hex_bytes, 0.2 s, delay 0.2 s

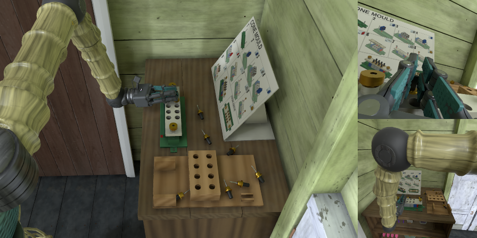R -23 925 968, 96 -24 -16, -16 2 -99, 11. Base. Camera 1852, 0 74 67, 100 0 0

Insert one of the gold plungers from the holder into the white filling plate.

8037F47E6800800800EE6800800800
